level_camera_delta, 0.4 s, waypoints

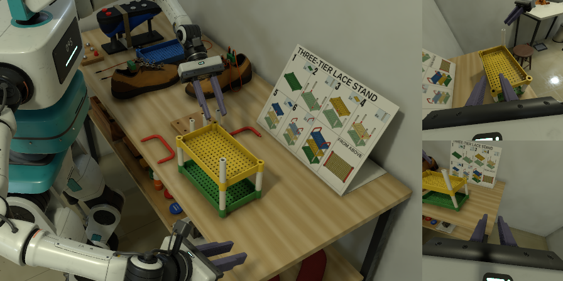R 41 817 596, 64 52 57, 67 0 -75, 30. L 5 793 1070, 30 60 -74, -93 1 -37, 38. Camera 979, -1 64 77, 100 1 0

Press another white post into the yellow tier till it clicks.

R500500500500500500500 L491545638499500500500
